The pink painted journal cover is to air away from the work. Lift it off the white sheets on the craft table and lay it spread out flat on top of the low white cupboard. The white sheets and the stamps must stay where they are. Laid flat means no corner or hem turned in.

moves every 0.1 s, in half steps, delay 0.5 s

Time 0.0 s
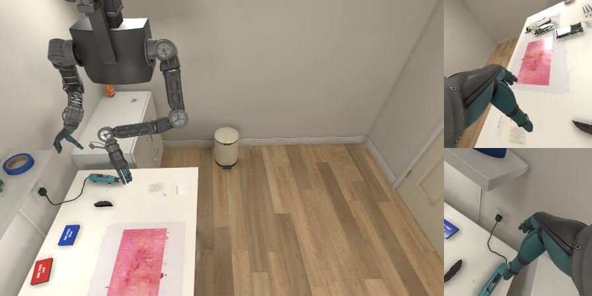C544 R297738497509599494401508486096t515488623i521606624m504606625r487607622e281695587 L370752464492600501437494577096t515512623i521394624m504394625r487393622e443699516

hold
B500503498
B500510491
B500519482
B500530472
B499540464
B498548457
B496555451
B493561445
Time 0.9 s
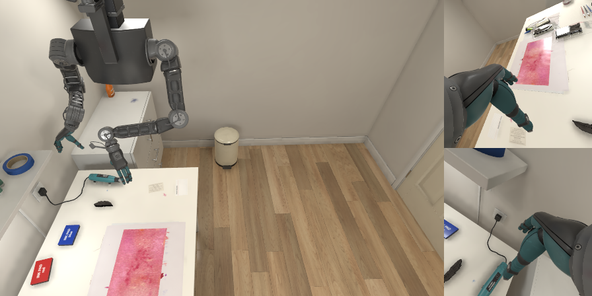C544 R298738498509599494401508488096t515488623i521606624m504606625r487607622e283695588 L370752464492600501438494578096t515512623i521394624m504394625r487393622e444699515

B490566441
B488569439
B484569438
B481567438
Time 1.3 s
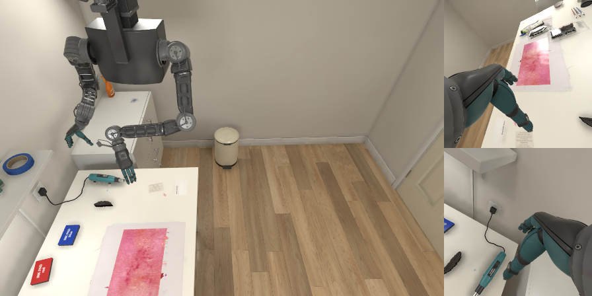C544 R309738507509599493400509499096t515488623i521606624m504606625r487607622e301695597 L377752466493600502447494584096t515512623i521394624m504394625r487393622e454699509

B479564439
B477560443
B476554448
B477547454
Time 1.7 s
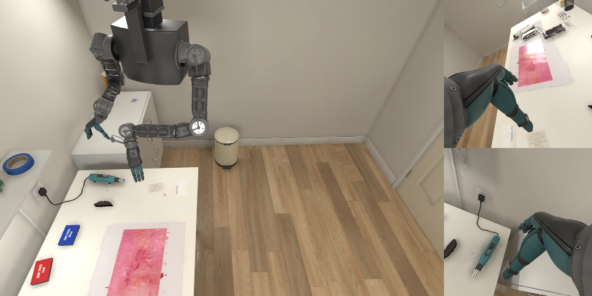C544 R329738523507599491402509516096t515488623i521606624m504606625r487607622e335695612 L389752470493600503462494592096t515512623i521394624m504394625r487393622e471699499

B480539460
B483530468
B487521477
B492512486
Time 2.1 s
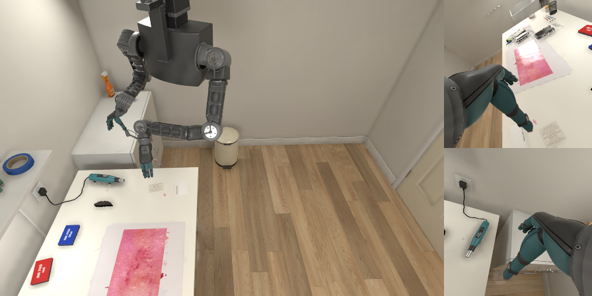C544 R352738540506599490406509532096t515488623i521606624m504606625r487607622e373695626 L402752478494600504479494598096t515512623i521394624m504394625r487393622e488699491

hold
hold
hold
hold
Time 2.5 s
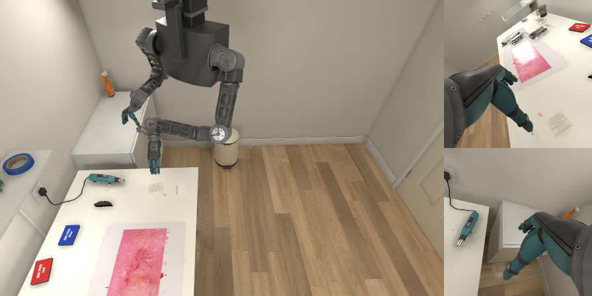C544 R367738551504599489410509543096t515488623i521606624m504606625r487607622e401695635 L410752484494600505489494599096t515512623i521394624m504394625r487393622e498699487

hold
hold
R498494479499494502500t500508501i500493501m500492500r500492500 L498492485497502501500t500492501i500507501m500508500r500508500
R499488458498486506500t500512501i500488501m500488500r500488500 L499484468496506501500t500489501i500512501m500512500r500512500
